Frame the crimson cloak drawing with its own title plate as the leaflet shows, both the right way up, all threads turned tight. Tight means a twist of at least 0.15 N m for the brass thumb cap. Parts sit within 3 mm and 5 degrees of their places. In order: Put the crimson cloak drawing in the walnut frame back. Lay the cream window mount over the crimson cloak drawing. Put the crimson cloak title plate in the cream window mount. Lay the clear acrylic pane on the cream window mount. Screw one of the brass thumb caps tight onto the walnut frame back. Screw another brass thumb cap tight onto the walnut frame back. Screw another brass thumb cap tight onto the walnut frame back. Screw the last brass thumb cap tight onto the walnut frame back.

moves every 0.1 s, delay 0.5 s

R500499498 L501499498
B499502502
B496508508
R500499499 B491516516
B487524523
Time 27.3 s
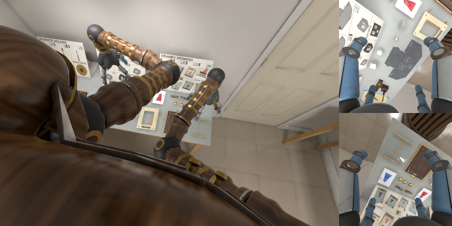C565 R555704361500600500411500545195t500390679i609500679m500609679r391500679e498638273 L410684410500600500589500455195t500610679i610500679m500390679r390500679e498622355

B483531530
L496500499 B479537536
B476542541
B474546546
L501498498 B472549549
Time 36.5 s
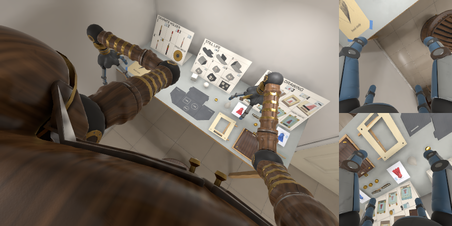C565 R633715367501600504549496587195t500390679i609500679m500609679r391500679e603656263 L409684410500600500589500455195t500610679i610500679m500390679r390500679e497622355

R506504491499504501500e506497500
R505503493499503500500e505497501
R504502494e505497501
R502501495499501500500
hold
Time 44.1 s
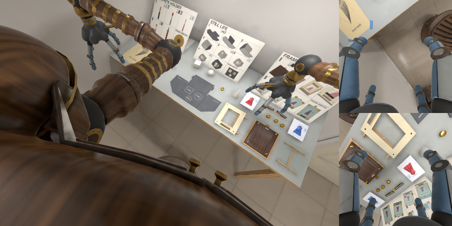C565 R641679358500600500563500577195t500390679i609500679m500609679r391500679e662570261 L409641410500600500589500455195t500610679i610500679m500390679r390500679e497603366

Re499512501 Le498510505
Re499512501 Le498510504
Re499511502 Le499508504
Re499511502 Le500506504
Re499512502 Le500505504
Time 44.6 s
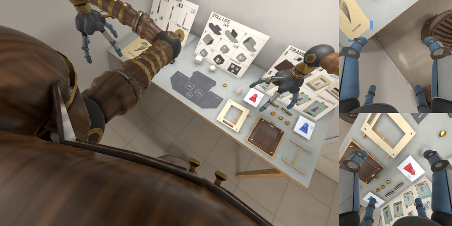C565 R641665358500600500563500577195t500390679i609500679m500609679r391500679e662562260 L409628411500600500589500455195t500610679i610500679m500390679r390500679e496596369

Re499511502 Le501504504
Re498511502 L499500499e501504503
R499500499e498510502 Le501503503
Re498509504
Re499509503 Le501502501
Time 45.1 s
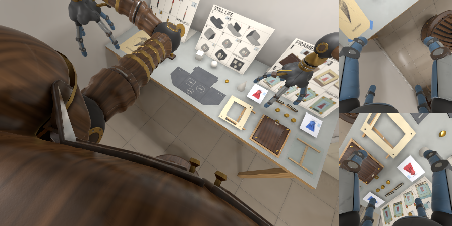C565 R641656358500600500563500577195t500390679i609500679m500609679r391500679e663557258 L409618411500600500589500455195t500610679i610500679m500390679r390500679e495590372

Re499508503 Le501501501
Re499508503 Le501502501
Re499507503 Le501503501
R500500499
Re499505503 Le501502500
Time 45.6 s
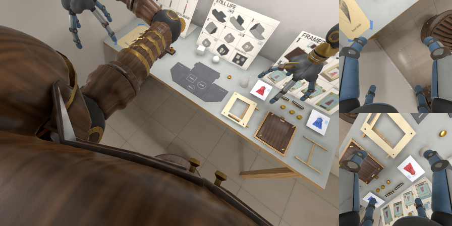C565 R641646358500600500563500578195t500390679i609500679m500609679r391500679e663551258 L409609411500600500589500455195t500610679i610500679m500390679r390500679e495581373

hold
Re499504503 Le501502500
hold
hold
hold
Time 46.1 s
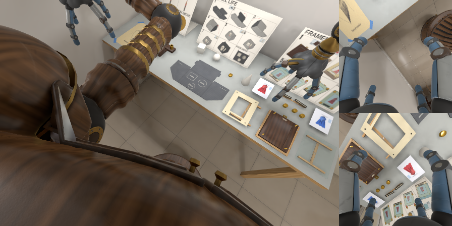C565 R641642358500600500563500578195t500390679i609500679m500609679r391500679e662549257 L409605411500600500589500455195t500610679i610500679m500390679r390500679e495577374

hold
Rt500498498i499500499m500499499r501500499
Rt500503501i484500505m500494502r516500505
Rt500504501m500493502
Rt500506502i484500504m500492502r516500504
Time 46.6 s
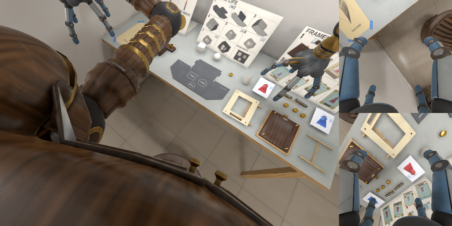C565 R641641358500600500563500578195t500390679i609500679m500609679r391500679e662548257 L409604411500600500589500455195t500610679i610500679m500390679r390500679e495576374

Ri487500502r513500502
Rt500504500i490500501m500496500r510500501
Rt500504500i491500501m500496500r509500501
Rt500505500i493500500m500496500r507500500
Rt500507501i494500500m500495500r506500500
Rt500507500i495500499m500495500r505500499
Rt500507500i495500499m500495500r505500499
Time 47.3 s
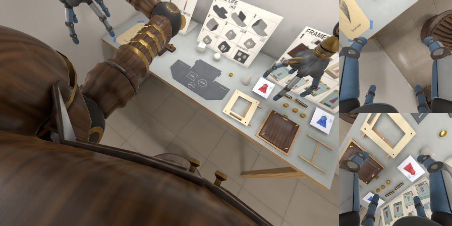C565 R641641358500600500563500577183t500397680i587500684m500599681r413500684e662548257 L409604411500600500589500455195t500610679i610500679m500390679r390500679e495576374

Rt500507500i495500499m500495500r505500499
R499500500t500508500i495500499m500495500r505500499
R500503503t500508499i495500499m500496499r505500499
R501508509t500508499i495500499m500496499r505500499
R503516518t500506499i495500499m500496499r505500499
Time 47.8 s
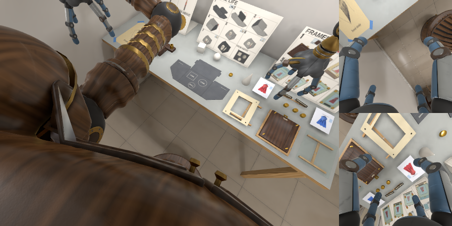C565 R641641358500600500563500577166t500407680i577500684m500592681r423500684e662548257 L409604411500600500589500455195t500610679i610500679m500390679r390500679e495576374

R505523526501499500500i496500498m500495499r505500498
R505529530i496500498m500495499r504500498e487523532
R506532530i496500498r504500498
R505531525i495500498r504500498
R503529518
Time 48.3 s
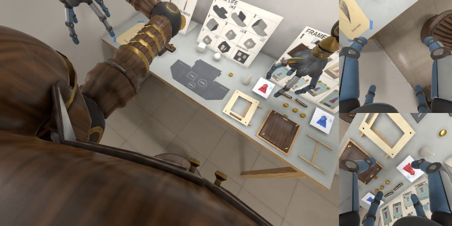C565 R642644361500600500563500578148t500418679i571500682m500586680r429500682e661552262 L409604411500600500589500455195t500610679i610500679m500390679r390500679e496576374

R502524512501500499500
R501519508e491514513
R501512505e493508510
R501506503
R500502500
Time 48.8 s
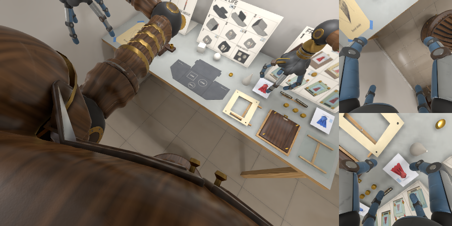C565 R645660376499600499563501578140t500420679i563500679m500580679r437500679e655565275 L409604410500600500589500455195t500610679i610500679m500390679r390500679e496576374

hold
hold
R500499499
R500500499
R500505499 L500500499
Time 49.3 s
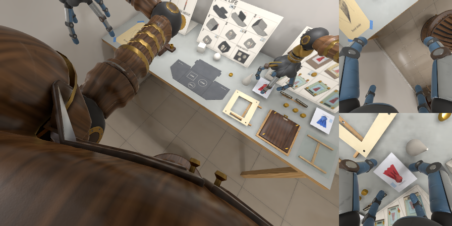C565 R646668380500600500562500578140t500420679i562500679m500580679r438500679e652568279 L409604410500600500589500455195t500610679i610500679m500390679r390500679e495576374

R501511499
R501516499
R500517499
R499513499
R499507499
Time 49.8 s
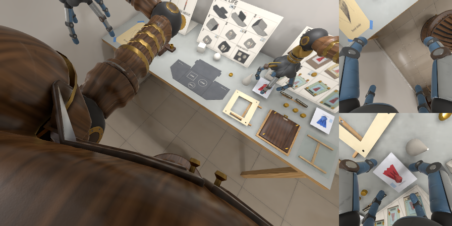C565 R646669380500600500562500578140t500420679i562500679m500580679r438500679e652569279 L409604411500600500589500455195t500610679i610500679m500390679r390500679e496576374

R499503499
hold
hold
hold
Rt500506500i494500500m500495500r506500500
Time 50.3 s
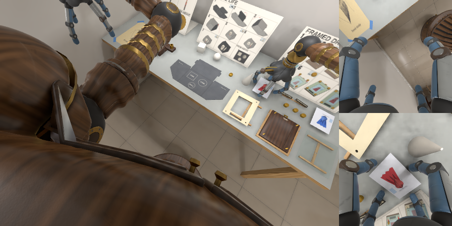C565 R646677380500600500562500578140t500420679i562500679m500580679r438500679e651574280 L409604410500600500589500455195t500610679i610500679m500390679r390500679e496576374

Rt500512500i489500500m500489500r511500500
Rt500512500i488500500m500488500r512500500
Rt500512500i488500500m500488500r512500500
Rt500501500i499500500m500499500r501500500
Rt500504499i494500498m500493499r506500498
Rt500507499i490500497m500490499r510500497
Rt500508499i489500497m500489499r511500497
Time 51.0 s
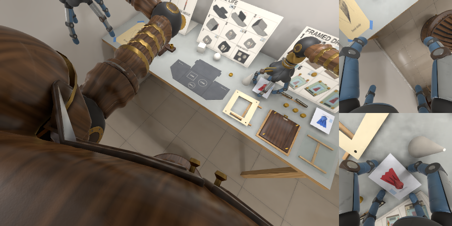C565 R646677380500600500562500578127t500428679i555500679m500574679r445500679e651574280 L409604411500600500589500455195t500610679i610500679m500390679r390500679e496576374

Rt500508499i490500498m500489499r510500498
Rt500505499i488500497m500490499r511500497
Rt500505499i487501497m500488499r513500497
Rt500506499i486501496m500487498r514500496
Rt500507499i485501496m500486498r515501496
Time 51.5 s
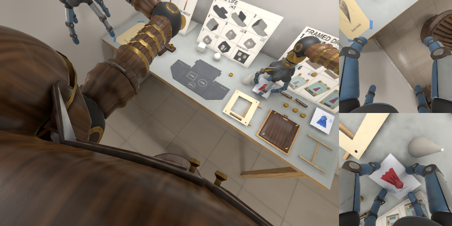C565 R646677380500600500563500578113t500435679i549500678m500567678r451500678e651574280 L409604411500600500589500455195t500610679i610500679m500390679r390500679e496577374

Rt500508499i483501495m500485498r516501495
Rt500509499i482501495m500483498r518501495
Rt500509498
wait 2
R500501498m500483497
R500499498
R500494498e497495506
R499488498e498492505
R499482495 L499499498
R500481489
R501484476
R501491463
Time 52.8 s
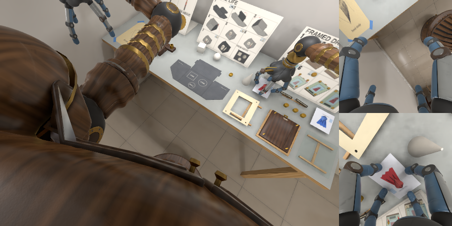C565 R646676380500600500563500578110t500437678i549500679m500567679r452500679e651572280 L409604411500600500589500455195t500610679i610500679m500390679r390500679e496576374

R501496452e519491464 Le502501499
R500499446e519490459
R501499444e518493457
R501499444e515495456
R500500444e512493458
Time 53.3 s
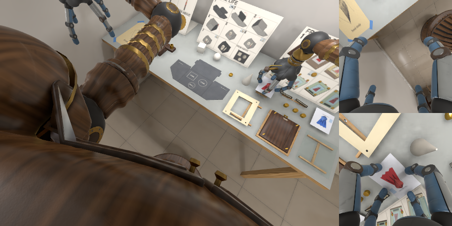C565 R646669372500600500562499578110t500437678i549500679m500567679r452500679e658567270 L409604410500600500589500455195t500610679i610500679m500390679r390500679e496577374

R500500444
R501500446
R501499450e505495462
R500500457e503494467
R500501464e501496475
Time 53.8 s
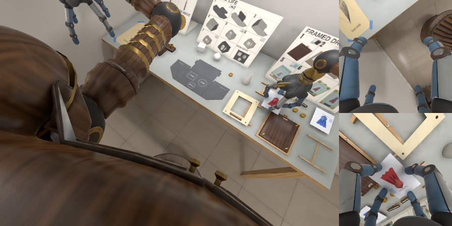C565 R646668344500600501562499578110t500437678i549500679m500567679r452500679e667560244 L409604411500600500589500455195t500610679i610500679m500390679r390500679e495577374

R500504473
R500506482
R499507491
R499507497499500500500
R499504499
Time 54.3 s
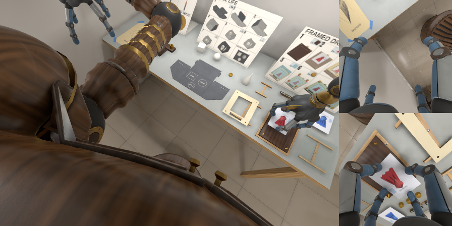C565 R647668318500600501562499578110t500437678i549500679m500567679r452500679e670556222 L409604411500600500589500455195t500610679i610500679m500390679r390500679e495577374

hold
hold
hold
hold
R499499500
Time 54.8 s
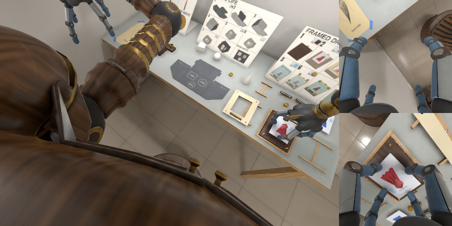C565 R647671311500600500562500578110t500437678i549500679m500567679r452500679e671558218 L409603411500600500589500455195t500610679i610500679m500390679r390500679e495576374

hold
R498499500
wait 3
R500501499
R500502499
R500504499
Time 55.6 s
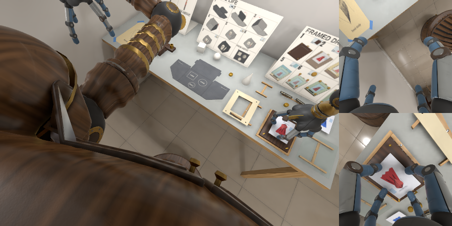C565 R647671311500600500562500578110t500437678i549500679m500567679r452500679e671558219 L409603411500600500589500455195t500610679i610500679m500390679r390500679e495576374

R500505499
R499504500
R499503500
hold
hold
hold
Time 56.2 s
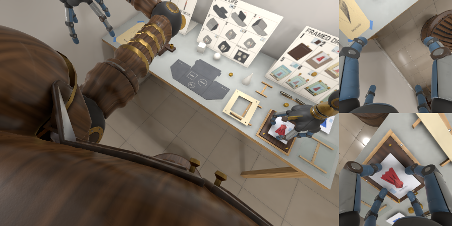C565 R647674311500600500562500578110t500437678i549500679m500567679r452500679e671559219 L409603411500600500589500455195t500610679i610500679m500390679r390500679e495576374

hold
R499500499
R499501500
R499501500
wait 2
R499499499
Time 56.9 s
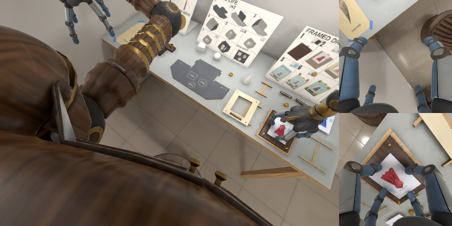C565 R647675311500600500562500578110t500437678i549500679m500567679r452500679e671560219 L409603411500600500589500455195t500610679i610500679m500390679r390500679e496576374

hold
Rt500488500i505500500m500508500r495500500
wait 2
Rt500489500i506500500m500508500r494500500
Ri506500500m500508500r494500500
Ri506500500m500507500r494500500
Ri506501500m500505500r494500500
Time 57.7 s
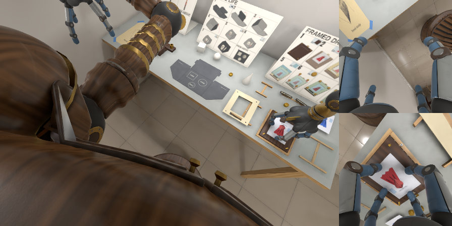C565 R647675311500600500562500578116t500433678i549499679m500568679r451500678e671560219 L409603411500600500589500455195t500610679i610500679m500390679r390500679e495576374

Rt500499501r495500500
hold
hold
Ri501500500
hold
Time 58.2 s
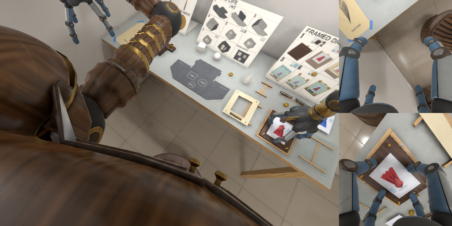C565 R647675311500600500562500578142t500419678i559499679m500580679r442500679e671560219 L409603411500600500589500455195t500610679i610500679m500390679r390500679e495576374

hold
R499493499t500502500i518500500m500498500r482500500
R498488500t500497500i524500500m500504500r476500500
R492487506t500491500i526500500m500509500r474500500e500494508
R483490513t500485500i521500500m500515500r479500500e500495518
R472494522500499499500t500483500i519500500m500517500r481500500e499499531
R462497530t500482500i518500500m500518500r482500500e497506542
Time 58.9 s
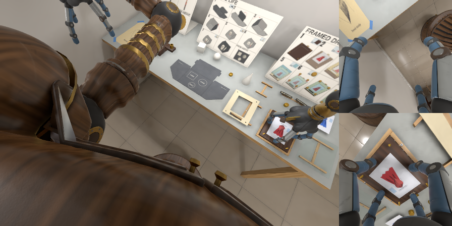C565 R647674311500600500562500578144t500418679i565500679m500582679r435500679e671560219 L409603411500600500589500455195t500610679i610500679m500390679r390500679e495576374

R457499534500499500500t500489500i514500499m500514499r486500499e495508547
R456498534500498500500t500493500m500507500e493508547
R457499533t500496499e490508549
R458500532t500498499e488511547
R462498530501499500500e488508542
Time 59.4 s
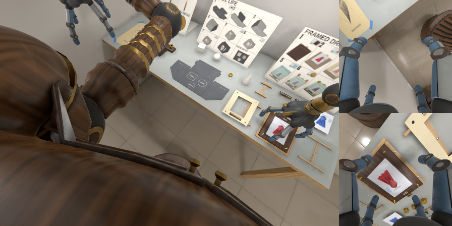C565 R638671319501600500562500579179t500400679i599500679m500599679r401500679e670559231 L409604411500600500589500455195t500610679i610500679m500390679r390500679e496577374

R467500525t500501500e487507537
R474499520501499500500
R480500515
R487500510500499501500
R493501505
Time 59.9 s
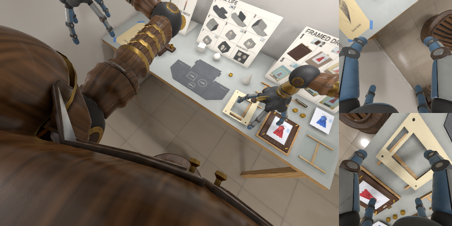C565 R615670337501600500560500580195t500390679i610500679m500610679r390500679e664563255 L409604411500600500589500455195t500610679i610500679m500390679r390500679e496577374

R497500501
hold
R500499499
hold
hold
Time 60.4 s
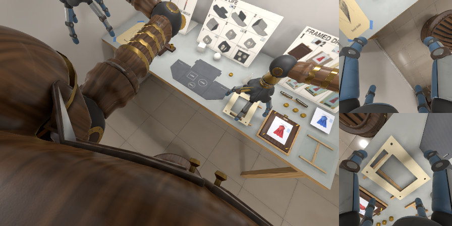C565 R604670346500600500559500581195t500390679i610500679m500610679r390500679e660565266 L409604411500600500589500455195t500610679i610500679m500390679r390500679e496576374

Ri506500498r494500498
Ri518500492r482500492
Ri525500487r471500484
Ri522500487r478500487
Ri516500489r484500489
Ri512500491r490500492
Ri509500493r493500494
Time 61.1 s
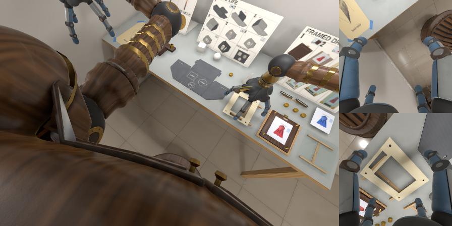C565 R603671346500600500559500581195t500390679i613500678m500610679r387500677e660565266 L409604411500600500589500455195t500610679i610500679m500390679r390500679e496576374

hold
R500500499
R500504499
R501510498501499500500
R500514498
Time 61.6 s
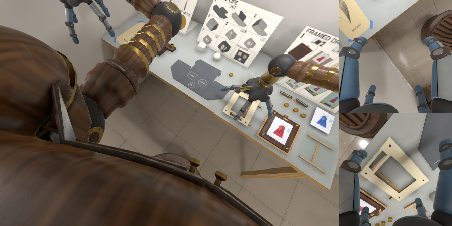C565 R603671346500600500559500581195t500391679i643500660m500610679r357500660e660565266 L409604411500600500589500455195t500610679i610500679m500390679r390500679e496576374

R500515499e497510505
R499512500e497505506
R500507499e497505505
Re499506501
hold
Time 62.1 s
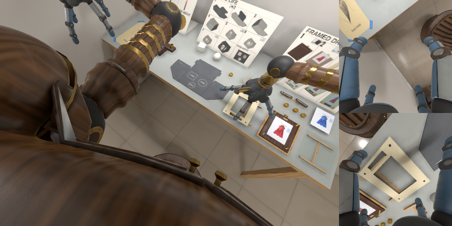C565 R604674346500600500558500581195t500391679i646500657m500610679r355500658e660568265 L409604411500600500589500455195t500610679i610500679m500390679r390500679e496576374

hold
hold
hold
hold
Rt500506500m500495500
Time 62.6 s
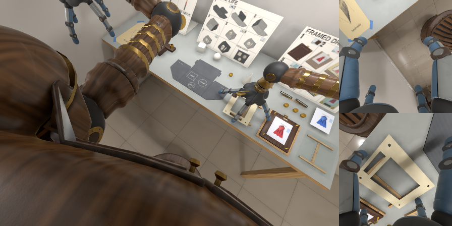C565 R604679346500600500558500581195t500391679i646500657m500610679r355500658e660570266 L409604411500600500589500455195t500610679i610500679m500390679r390500679e496576374

Rt500512500m500489500
Rt500512500m500489500
Rt500506500m500497500
Rt500498501i498500502m500498502r502500502
Ri496500503r503500503
Rt500499501i496500504m500493502r504500504
Rt500503501i496500503m500495501r506500505
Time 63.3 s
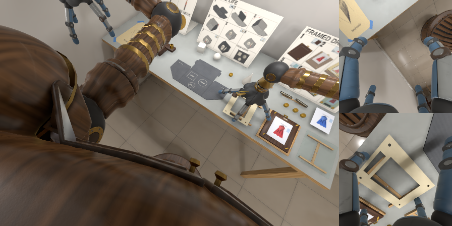C565 R604679346500600501558499581186t500398678i646500657m500604678r355500658e660570266 L409604411500600500589500455195t500610679i610500679m500390679r390500679e496576374

Ri495500504m500497500r506500505
hold
Ri496500503
hold
hold
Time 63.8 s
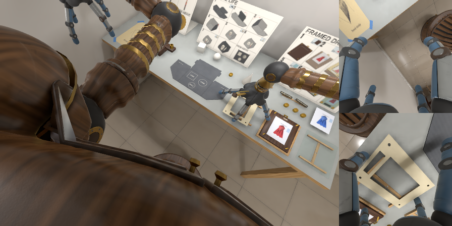C565 R604679346500600501558500581187t500396679i642500661m500602680r359500661e660570266 L409604411500600500589500455195t500610679i610500679m500390679r390500679e496576374

R500500499
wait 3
R500492499
R501485498
R505482494
R510484489500501500500e505487490
R522489480
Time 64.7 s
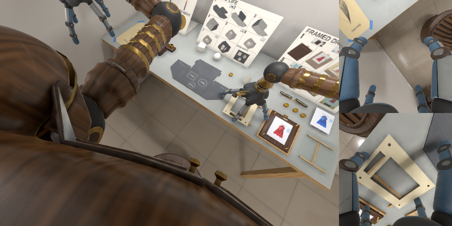C565 R604679346500600500558500581187t500397679i637500665m500603679r363500665e660570266 L409604411500600500589500455195t500610679i610500679m500390679r390500679e496576374

R535494471500501500500
R542497465500502500500e514495457
R544499463e512493456
R544500463499501500500e510492456
R542500464499502500500e508494456
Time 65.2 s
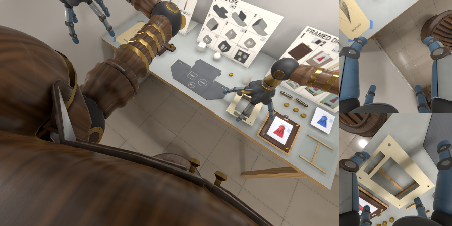C565 R610670341500600501559499581187t500397679i637500665m500603679r363500665e663563259 L409603411500600500589500455195t500610679i610500679m500390679r390500679e496576374

R538500467e505494462
R534500471500501500500
R527499477500501500500
R521499482
R513501489499501499500
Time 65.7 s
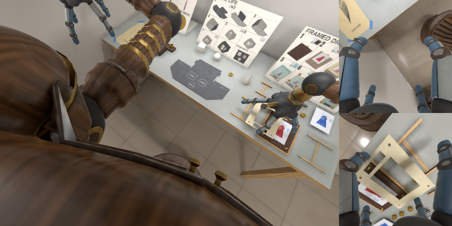C565 R633671322500600501561499579187t500397679i637500665m500603679r363500665e670560233 L409604411500600500589500455195t500610679i610500679m500390679r390500679e496577374

R506502494
hold
R500500499
hold
R499499499
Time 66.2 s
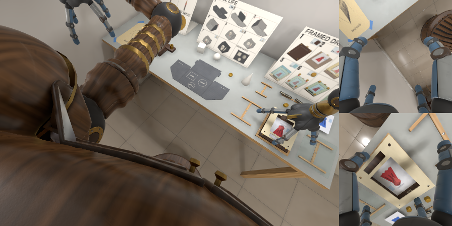C565 R647672312500600501563500578187t500397679i637500665m500603679r363500665e671559218 L409604411500600500589500455195t500610679i610500679m500390679r390500679e496577374

hold
hold
hold
R498499500
hold
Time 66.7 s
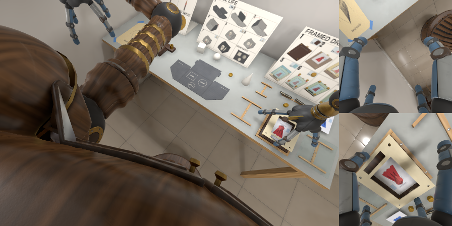C565 R648672311500600500563500578187t500397679i637500665m500603679r363500665e671559218 L409604411500600500589500455195t500610679i610500679m500390679r390500679e496577374

hold
hold
R499502500
R499506500e500505506
R500509500e500506506
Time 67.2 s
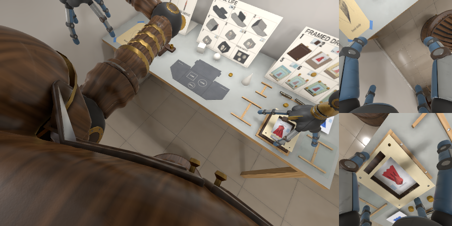C565 R647672311500600500563500578187t500397679i637500665m500603679r363500665e671559218 L409604411500600500589500455195t500610679i610500679m500390679r390500679e496577374

R500509500e500508505
R499507499e501506503
R499505499e500505504
Re500502504
hold
R499498500501499500500
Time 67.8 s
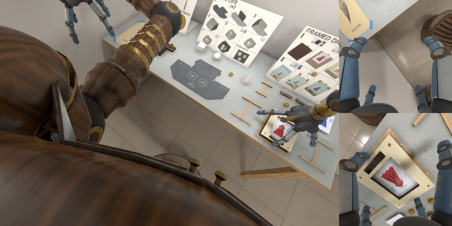C565 R648675311500600500563500578187t500397679i637500665m500603679r363500665e671560219 L409603411500600500589500455195t500610679i610500679m500390679r390500679e495576374

hold
hold
Rt500501500
R499500500m500499500
Rt500499500m500501500
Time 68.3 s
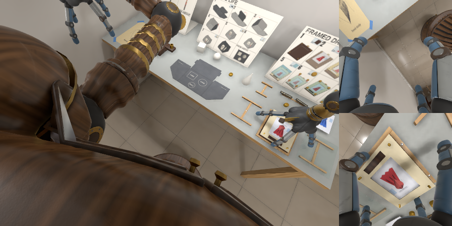C565 R648677311500600500562500578187t500397679i637500665m500603679r363500665e671561219 L409603411500600500589500455195t500610679i610500679m500390679r390500679e496576374

R499498499t500499500m500502500
R499496499t500498500m500502500
R500493499t500497500m500503500
R500488499t500495500i504500497m500504500r496500497
R499486499i507500495r494500495
